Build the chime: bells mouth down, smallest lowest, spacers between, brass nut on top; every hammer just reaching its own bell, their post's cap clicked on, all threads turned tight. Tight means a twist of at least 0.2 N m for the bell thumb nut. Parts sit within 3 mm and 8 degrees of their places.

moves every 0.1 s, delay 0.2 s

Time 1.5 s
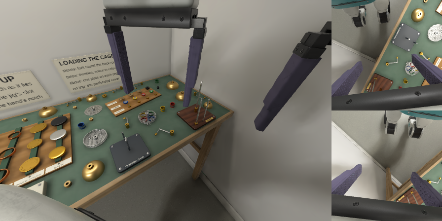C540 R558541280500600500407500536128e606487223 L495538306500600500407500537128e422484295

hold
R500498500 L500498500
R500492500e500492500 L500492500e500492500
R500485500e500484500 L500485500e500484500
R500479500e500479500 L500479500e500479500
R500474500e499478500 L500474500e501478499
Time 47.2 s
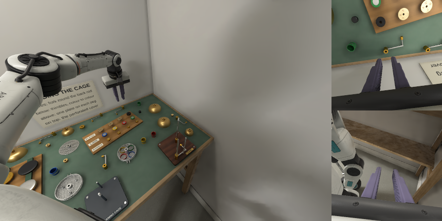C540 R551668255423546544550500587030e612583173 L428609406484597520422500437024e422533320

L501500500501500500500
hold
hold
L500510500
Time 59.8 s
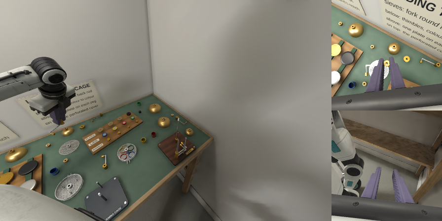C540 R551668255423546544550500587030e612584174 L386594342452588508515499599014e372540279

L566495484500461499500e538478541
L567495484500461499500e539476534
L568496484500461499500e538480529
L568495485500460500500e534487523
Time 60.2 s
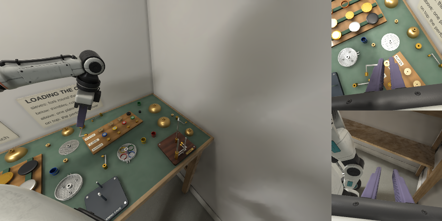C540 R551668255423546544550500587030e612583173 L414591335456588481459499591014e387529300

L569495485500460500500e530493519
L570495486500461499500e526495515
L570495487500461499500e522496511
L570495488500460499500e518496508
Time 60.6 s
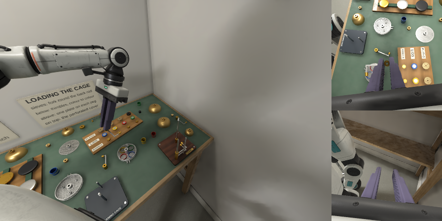C540 R551668255423546544550500587030e612584174 L444589328473587460416499554014e402523310

L571495489500460499500e516498507
L571495490500460499500
L570496490500461499500
L568496491500462499500
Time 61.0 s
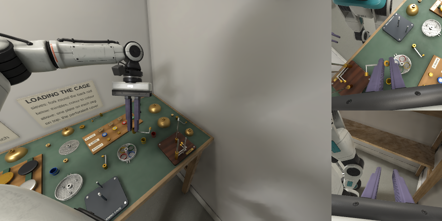C540 R551668255423546544549500587030e612583174 L474587323500588452400499499014e411521314

L557496493500468499500
L543496496500475499500e508490500
L528498498500483499500
L516499499500490499500
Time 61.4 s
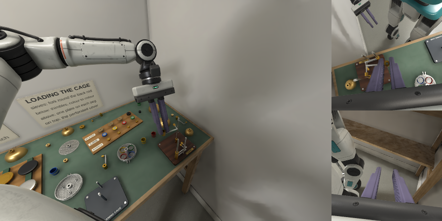C540 R551668255423546544550500587030e612583174 L501585319524588458414499449014e417519316

L507500500
hold
hold
hold
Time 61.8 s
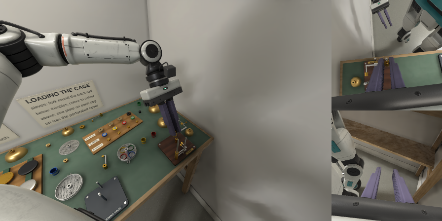C540 R551668255423546544550500587030e612584174 L510584318531588463424500435014e419517316

L506501494500497500500
L511502488500495500500
L508503491501496500500
L502505497
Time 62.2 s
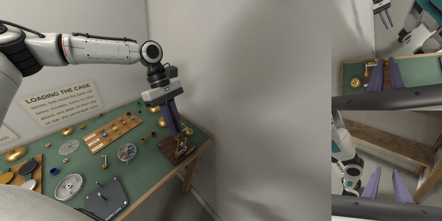C540 R551668255423546544550500587030e612584173 L511584316532587464426500433014e419517316

L500508500
L500509500
L500506500
hold
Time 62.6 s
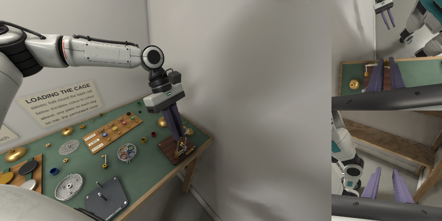C540 R551668255423546544550500587030e612584174 L513587315533588465427500431014e419517316

hold
hold
L500520500500501500500
L500539500500502500500e507514506
L500546500499503500500
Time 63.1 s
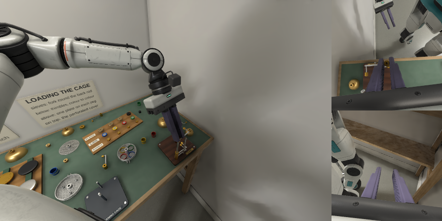C540 R551668255423546544550500587030e612584174 L513588315533588465427500432014e419518317

L500541500500503500500
L500526500
L500510500501500500510
hold
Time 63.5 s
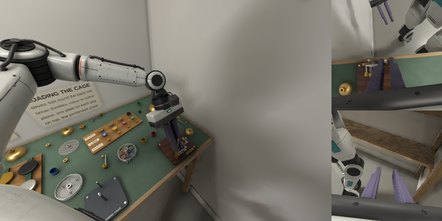C540 R551667255423546544550500587030e613583173 L512607315531588463424500435014e422526320

hold
hold
hold
L500500500
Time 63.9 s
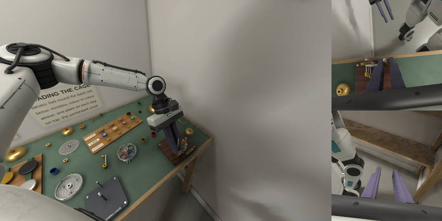C540 R551668255423546544550500587030e612583174 L513608315532588464424500435017e422526320

L500497500
L500481500
L500462500e496482495
L500449501e497476493
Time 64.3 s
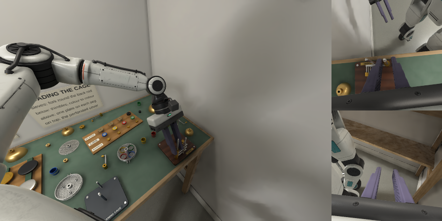C540 R551667255423546544550500587030e612583173 L512607315531588464424500435024e422526320

L500444504501503501500e502476494
L500450517504512504500e519478498
L500461530509522506500
L500478541512530507500
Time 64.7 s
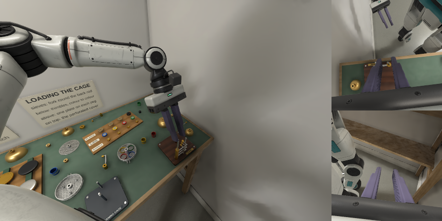C540 R551668256423546544550500587030e613584174 L512585317529589465422501438024e421518317

L500493547515534507500
L501501550516535505500
L502502552517536503500e535499499
L503503553518536500500e525499498
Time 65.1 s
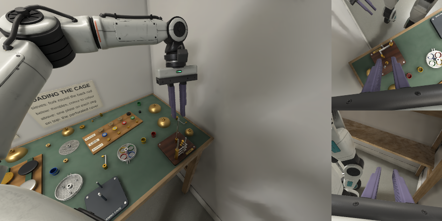C540 R551668255423546544550500587030e612584174 L513577337504597477401501484024e443513318

L505502553518536498500e514501498
L506502553518535495500e506504502
L507503553517535493500e497507503
L508511552516535491500e491514506
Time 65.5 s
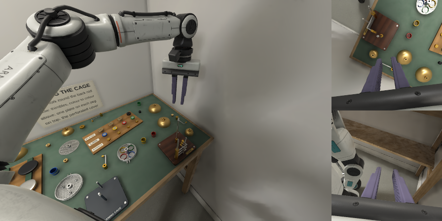C540 R551668255423546544550500587030e612584174 L514577357500600498405501531024e451513318

L509522548514533490500e488521508
L506539536510524492500
L504553521506514495500
L502560509503506498500
